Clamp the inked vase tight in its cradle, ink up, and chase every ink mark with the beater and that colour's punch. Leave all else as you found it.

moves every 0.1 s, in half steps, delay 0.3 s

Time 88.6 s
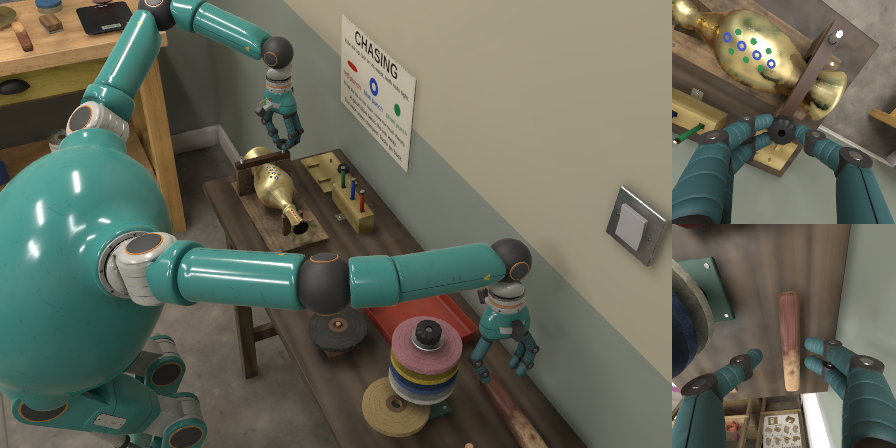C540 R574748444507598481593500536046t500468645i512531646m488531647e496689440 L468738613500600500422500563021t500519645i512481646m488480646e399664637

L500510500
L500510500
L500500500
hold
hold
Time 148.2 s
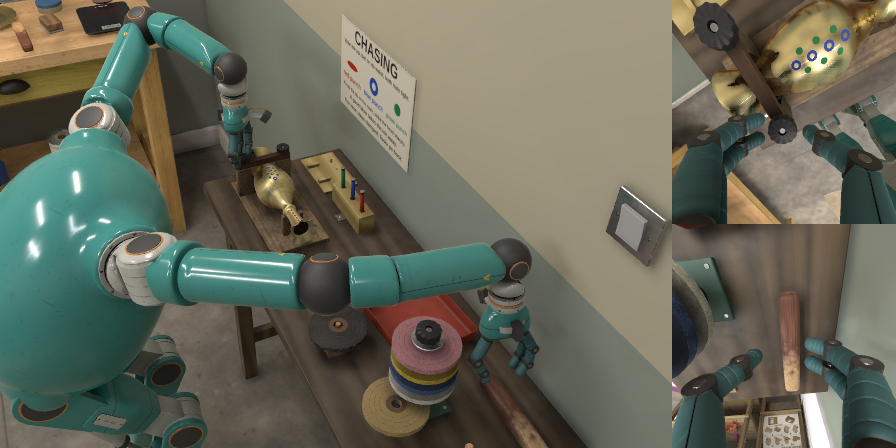C540 R574748444507598481593500536046t500468645i512531646m488531647e496689440 L443741600500600500495500400042t500529646i512471647m488471647e386678648

L500500500498390500500e496492497
L500500502498390500500
L502500500500390500500
L500500500500388500500e500492498
L500500502498390500500
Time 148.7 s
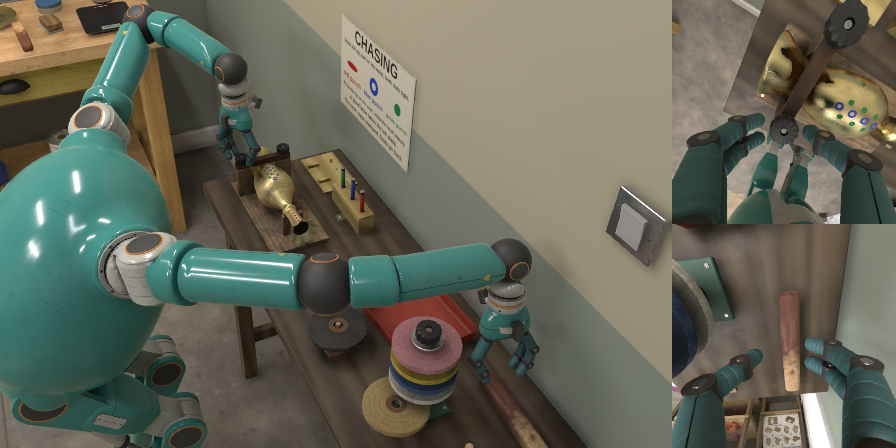C540 R574748444507598481593500536046t500468645i512531646m488531647e496689440 L444741600500600500583500444042t500529646i512471647m488471647e386677647

L500500502498390500500
L500500502500390500500e499492496
L500500500500390500500
L500500500498390500500
L498500502498390500500e496492497
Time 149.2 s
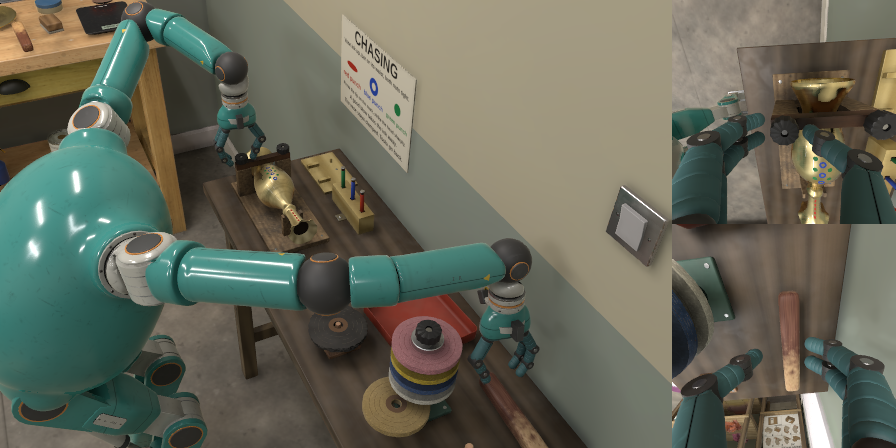C540 R574748444507598481593500536046t500468645i512531646m488531647e496689440 L444741601500600500591500541042t500529646i512471647m488471647e385676647

L498500502500390500500
L498500500500390500500
L498500500500390500500
L500500500498396498500e497490495
L500500500498434498500
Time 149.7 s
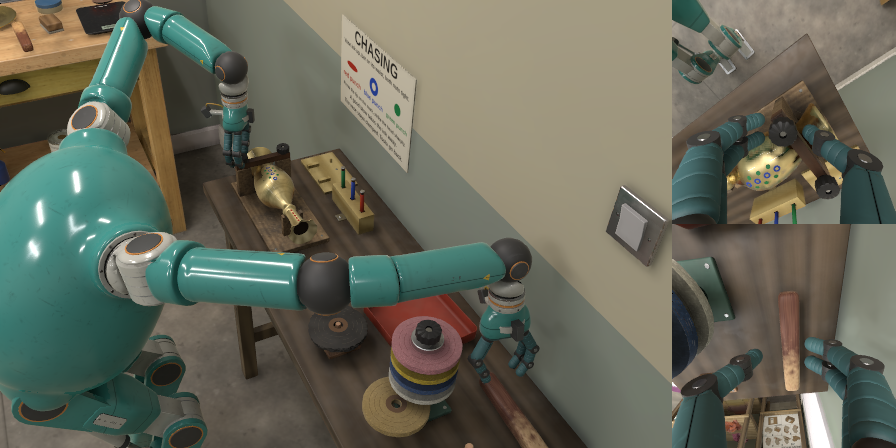C540 R574748444507598481593500536046t500468645i512531646m488531647e496689440 L443741601500600500512500599042t500529646i512471647m488471647e385673646

L500500500500476500500
hold
L500500500
L500500500500502500500t500496500i500505500m500504500
L500500500500508500500t500488500i500513500m500512500
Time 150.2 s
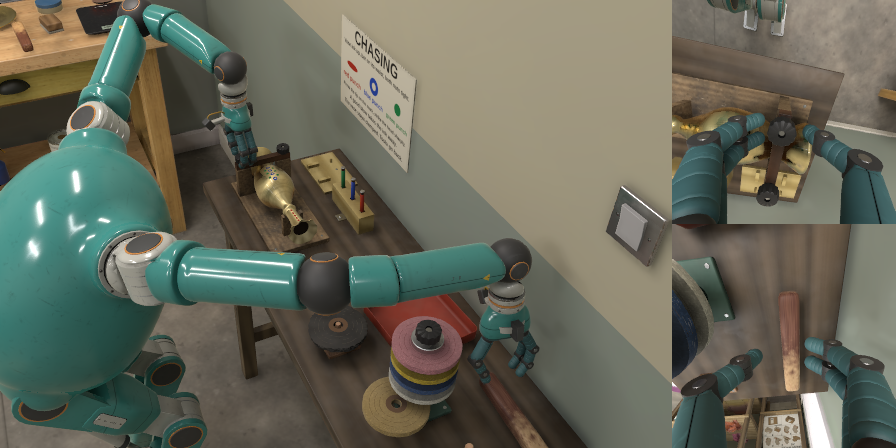C540 R574748444507598481593500536046t500468645i512531646m488531647e496689440 L443741601501600500445500584042t500529646i512471647m488471647e384672646

L500500500500518500500t500488500m500512500
L500500500500534500500t500495499i500504499m500504499
L500500500500552500500t500487494i500510496m500511496
L500500500500576500500t500475488i500518492m500519492
L500498500502596500500t500470484i500522490m500523490
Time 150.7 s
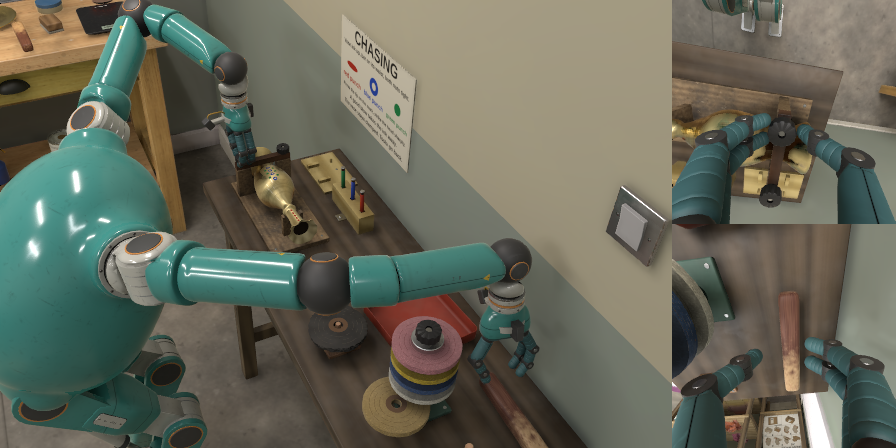C540 R574748444507598481593500536046t500468645i512531646m488531647e496689440 L443741601500600500451500587026t500522646i512479647m488478647e384672646

L502498498502604500500i500521491m500524490e502498498
L502498498502606500500t500472486i500520492m500523491
L503496496500608500500t500471486i500520492m500524491
L501498496500608500500t500470484i500521491m500525490
L501498496502608500500
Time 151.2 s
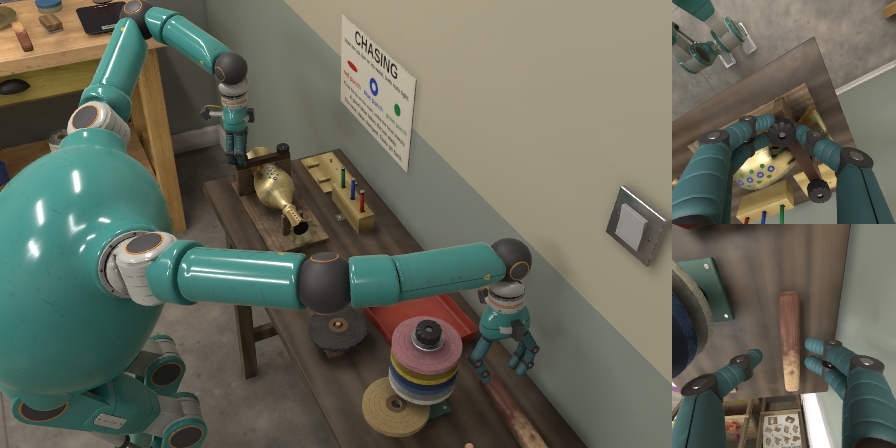C540 R574748444507598481593500536046t500468645i512531646m488531647e496689440 L443741601500600500521499598022t500520644i512482645m488480646e385674646

L501498494502608500500e504498499
L499498494502608502500
L499498494500608500500
L497498493500608500500
L497498493502608500500
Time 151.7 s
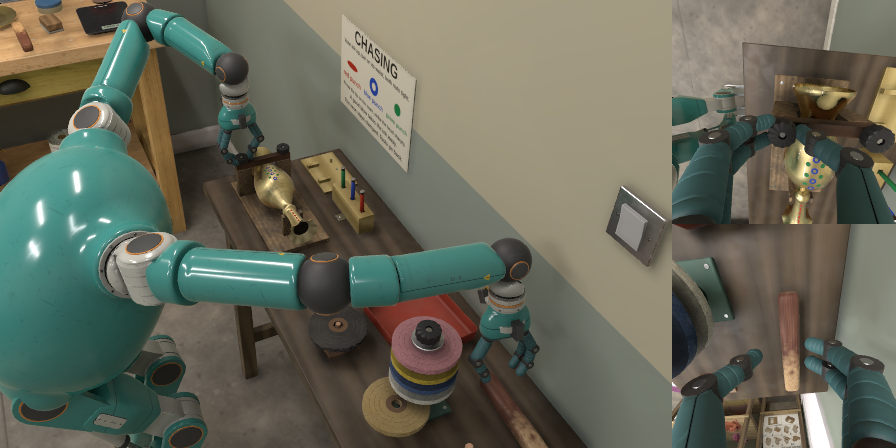C540 R574748444507598481593500536046t500468645i512531646m488531647e496689440 L444741601500600501594499535021t500520645i512483645m488480646e385675647

L495498495502608500500e502500498
L495498495500608502500
L495498495500606502500
L492498497502606500500
L492498497502608500500e498502502
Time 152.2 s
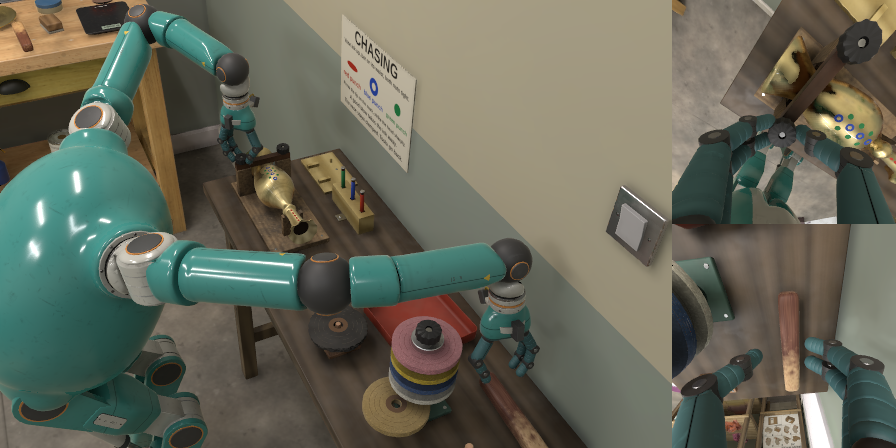C540 R574748444507598481593500536046t500468645i512531646m488531647e496689440 L444741601501600501580500441021t500520645i512483646m488480646e386677647

L492498499502608502500e498500500
L492498499502608502500e498502502
L494498501500608502500e497508504
L494498501500608502500
L494498501502608500500
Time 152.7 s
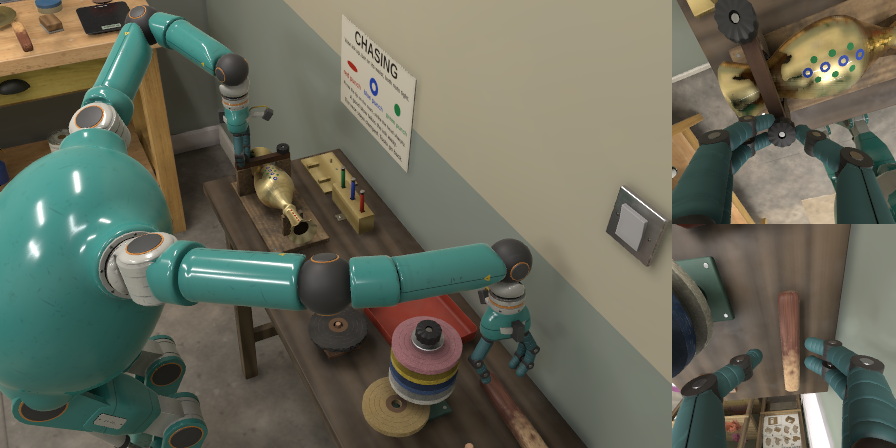C540 R574748444507598481593500536046t500468645i512531646m488531647e496689440 L444741600501600501494501400022t500519644i512482646m488480646e387678648

L495498503502608500500e496502501
L500500500500482500500
hold
hold
hold
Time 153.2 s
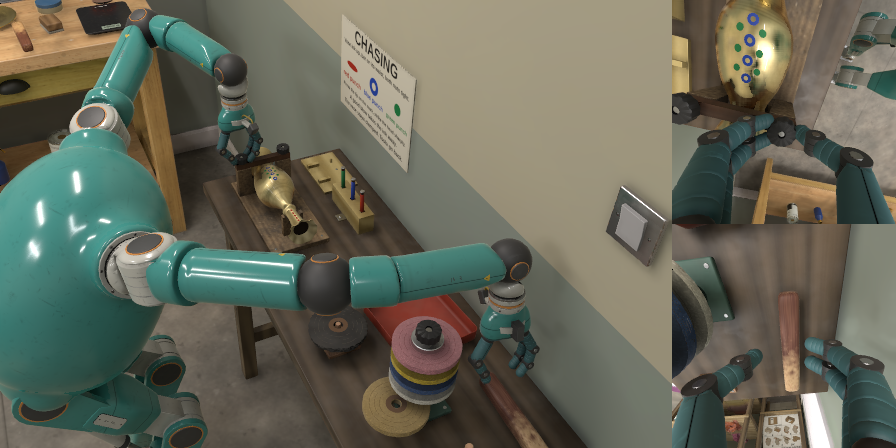C540 R574748444507598481593500536046t500468645i512531646m488531647e496689440 L444741600501600501414501449021t500519644i512481646m488480646e386680649

hold
L498500502500528500500t500471485i500521491m500526488
L498500502500556500500
L498500502500568502500
L500500502500570502500
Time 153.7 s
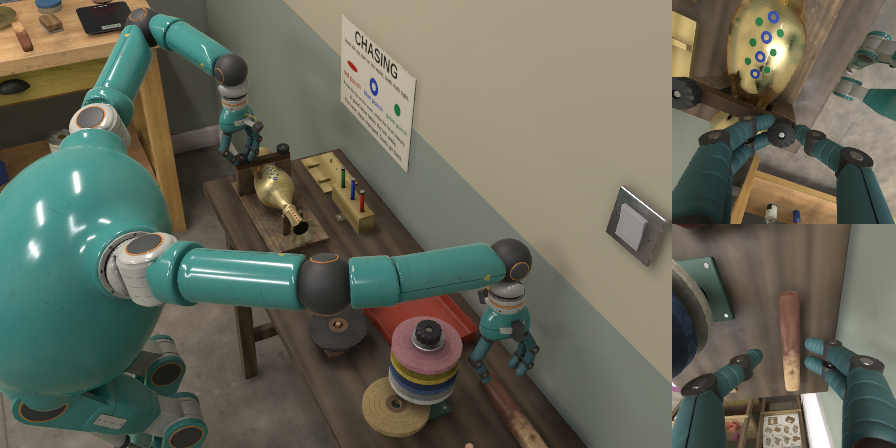C540 R574748444507598481593500536046t500468645i512531646m488531647e496689440 L444741600501600501430501429021t500519644i512482646m488479646e387680648

L500500502500572500500i500523490m500524490
L500500502500568500500e496500501
L500500500500546500500
hold
hold
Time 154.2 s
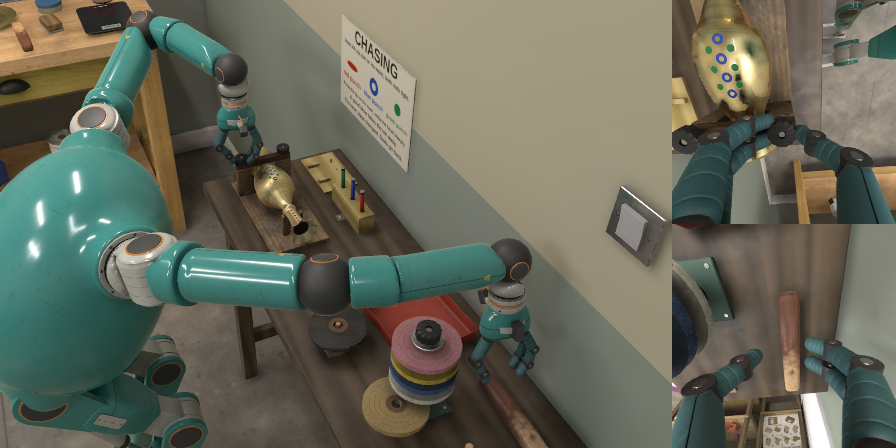C540 R574748444507598481593500536046t500468645i512531646m488531647e496689440 L443741600501600500402501478021t500519644i512481646m488481645e386682649

hold
Lt500485494i500512496m500512496
L500498500500504500500t500501500i500501500m500501500
L500498500500506500500t500502500i500499500m500499500
Lt500502500i500498500m500497500
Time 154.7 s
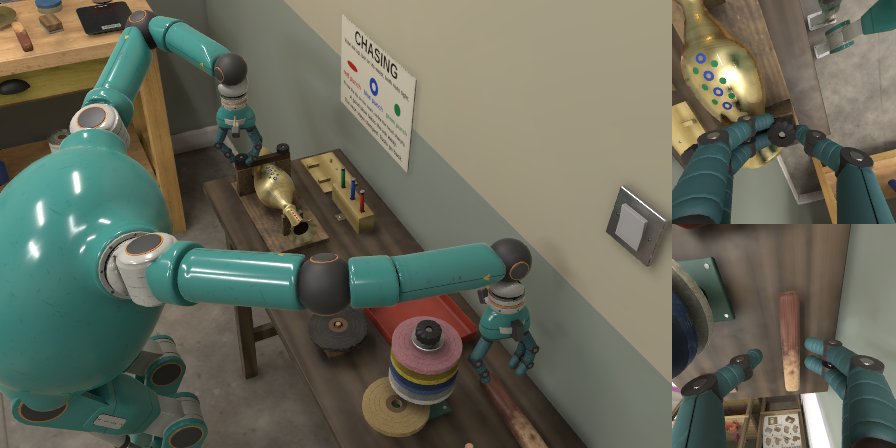C540 R574748444507598481593500536046t500468645i512531646m488531647e496689440 L443741600501600500400501495021t500519644i512481646m488481645e386681649

L500494498t500503500i500497500m500496500
L501484496t500508500i500491500m500491500
L509468495t500510500i500490500m500488500
L517452495m500491500
L528442490t500505501m500496501
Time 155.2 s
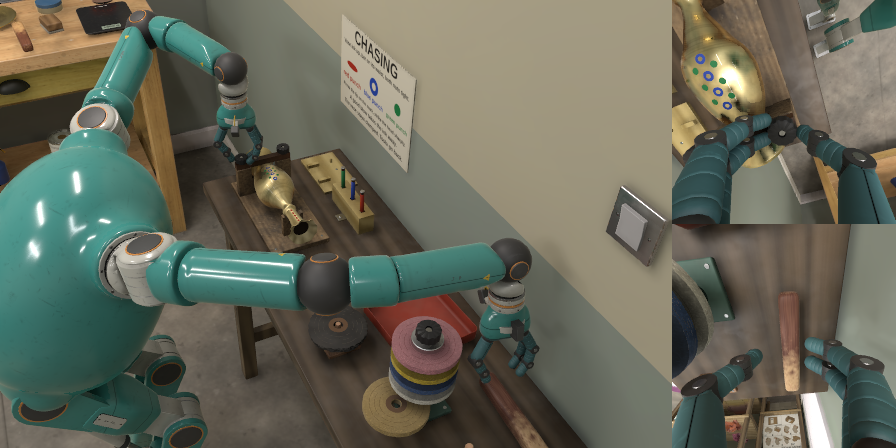C540 R574748444507598481593500536046t500468645i512531646m488531647e496689440 L443741601501600500400501498028t500522645i512478646m488478646e386681649

L534438487
L528452488
L520468491
hold
L502496498
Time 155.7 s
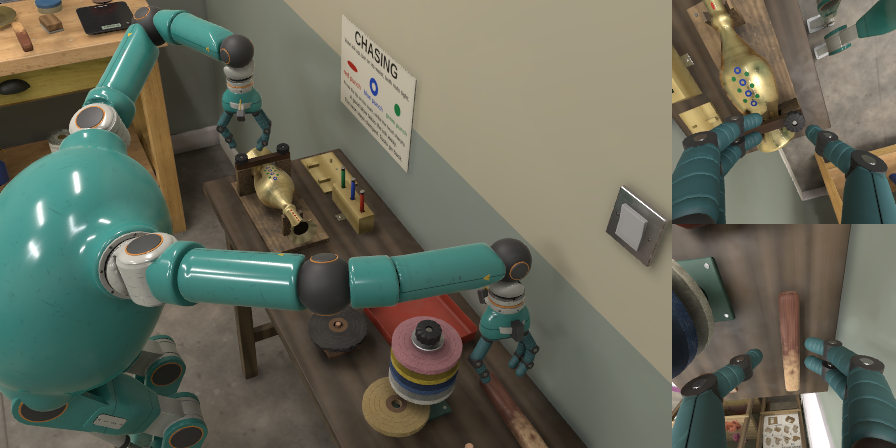C540 R574748444507598481593500536046t500468645i512531646m488531647e496689440 L449728599501600500400501498048t500533645i512468647m488468647e392678646

L500500500
hold
Lm500499500
Lt500506502i500494502m500494501
Lt500519504i500480504m500480503
Lt500532502i500469502m500471502
Lt500535498i500468499m500464498
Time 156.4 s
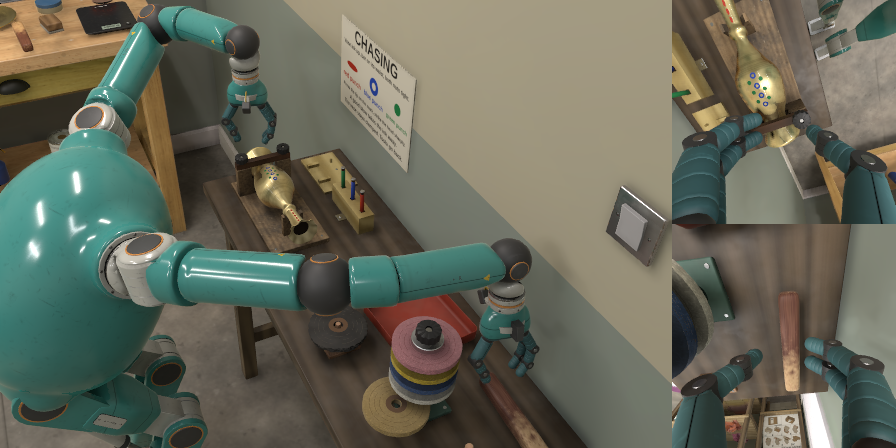C540 R574748444507598481593500536046t500468645i512531646m488531647e496689440 L452724597501600500400501498048t500533646i512468647m488468647e395676645

Lt500525496i500475496
hold
Lt500505498
hold
Lt500501500
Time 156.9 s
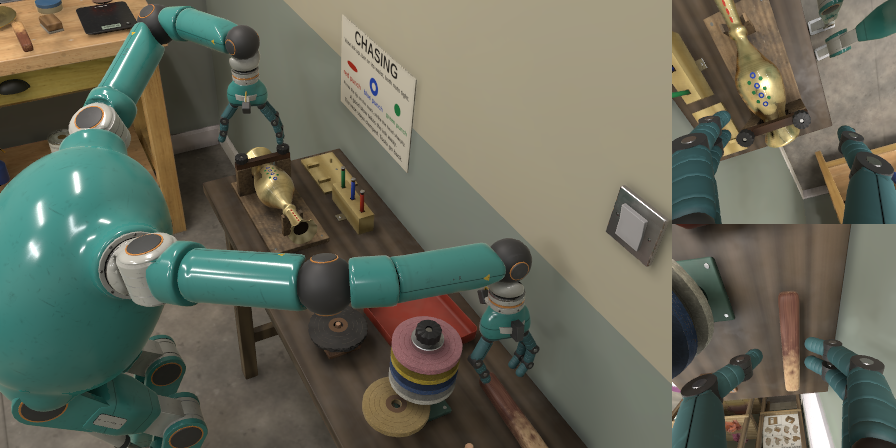C540 R574748444507598481593500536046t500468645i512531646m488531647e496689440 L452724597501600500400501498125t500572646i512431648m488429647e395676645

R500504500 L505498497500498498500t500492500i500507500m500507500e503490494
R502512500 L515496484505488497500t500487500i500512500m500512500
R506524499 L531492469511474492500i500512500m500512500
R510540500502498500500 L553486448518458487500t500491500i500511500m500511500
R512552498 L567484434523444481500t500494500i500511500m500511500
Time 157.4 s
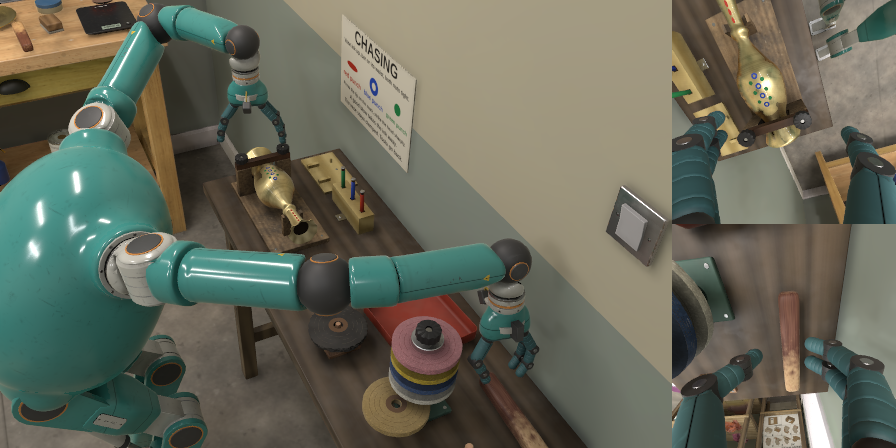C540 R574749444507598481593500536046t500468645i512531646m488531647e496689440 L452723597501600500400501496123t500571646i512430647m488430647e395676645

R513558496500498500500 L572486429524436476500t500494500i500511500m500511500e593452416
R509554495500498500500 L574488431523434469500t500494500i500511500m500511500
R505544495 L571490437522434463500t500493500i500511497m500511497
R503534494 L568496444521436461500t500493500i500512493m500511493
R503524496 L566500452519438456500t500492500i500513488m500512488
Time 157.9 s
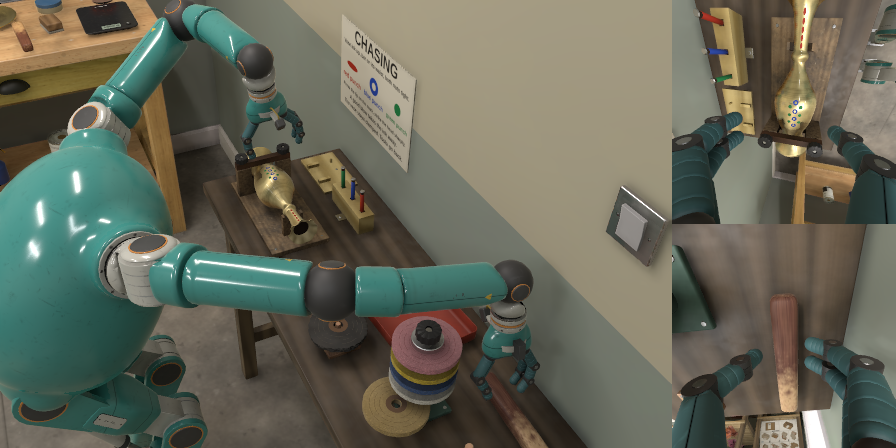C540 R577761444507598482593500537046t500468645i512531646m488531647e499695443 L469720582512597523414522454092t500557646i512448647m488448647e414667631

R502512498 L566504458516440452500t500492497i500512486m500512486
R502504500 L561508463514442450500t500491494i500511490m500511490
L557512471513446445500t500491491i500510495m500511495
L554516478511448443500t500490488i500509498m500509498e533506418
L551520484510452441500t500489489i500505500m500505500
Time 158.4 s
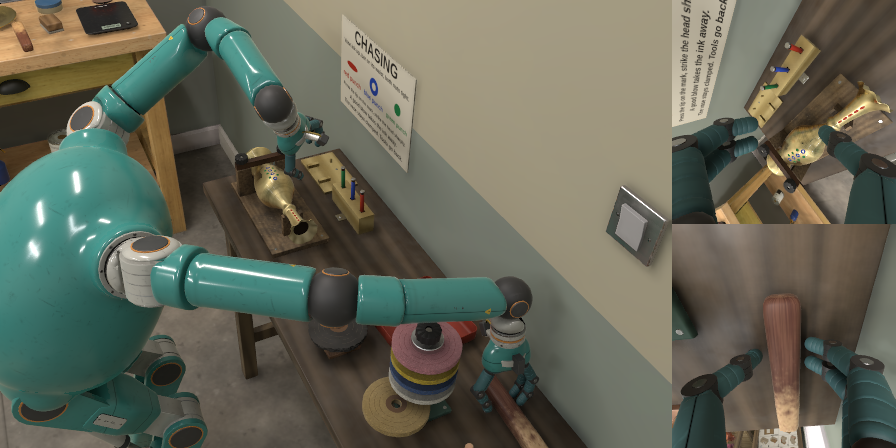C540 R577768443507598482593500537046t500468645i512531646m488531647e499700444 L487719569526582551467557425061t500546645i512468634m488467634e432660605

L550526490510456437500t500490493i500503500m500504500
L547530497509460435500t500492496m500502500
L546532505507464432500t500494499i500501500
L543536511505466430500t500495500
L538542516504470428500t500495500e523550455
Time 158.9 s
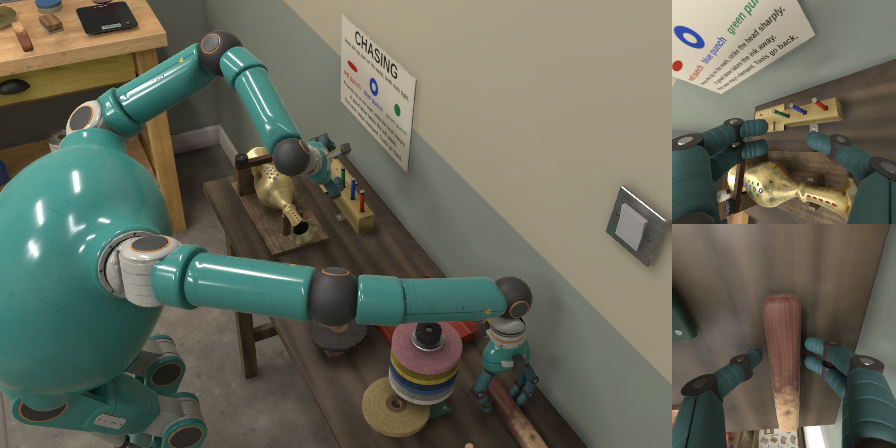C540 R577768443507598482593500537046t500468645i512531646m488531647e500700444 L502724565537557573536564432036t500530630i512477631m488477631e442664583

L535544522504476426500t500494499i500502499m500503499e516542452
L532546527504482428500t500500499i500501500m500501500
L526540526504486438500t500501500m500499500
L519532521501490456500i500499500m500499500
L512518514501496472500
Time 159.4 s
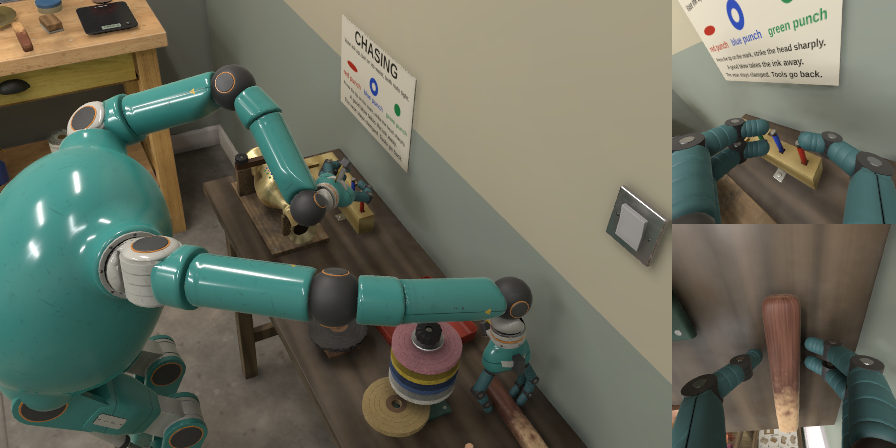C540 R578768443507598482593500537046t500468645i512531646m488531647e500700444 L513733570543526586583525451026t500522629i512478630m488479630e448676570

hold
L500502502500500498500
hold
hold
hold
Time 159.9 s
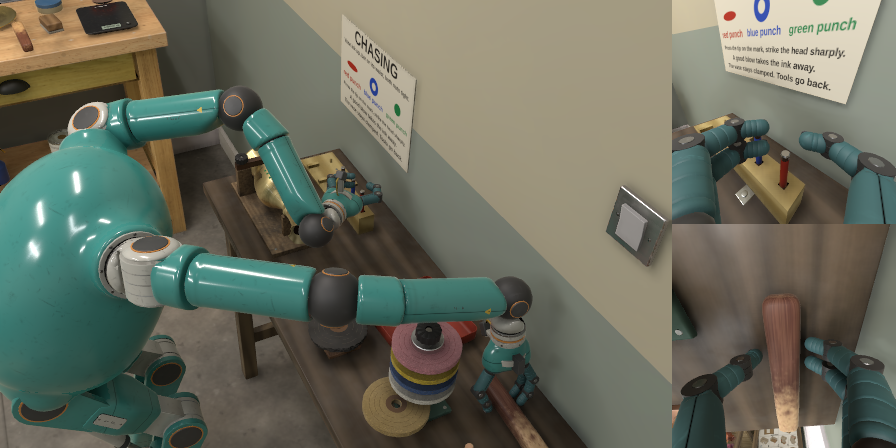C540 R578768443507598482593500537046t500468645i512531646m488531647e500700444 L517739574544512589590500456029t500523629i512478630m488478630e451687566

Rt500504500i500495500m500495500 L500506500500500498500
L502516500502498498500
Rt500505500m500495500 L504534501502498498500
Rt500504500i500495500m500495500 L504548501502500498500
Rt500504500i500495500m500495500 L504552503
Rt500504500i500495500m500495500 L500550502500500498500
Rt500504500i500495500m500495500 L500536500
Rt500499500i500495500m500499500 L500522498500500500500
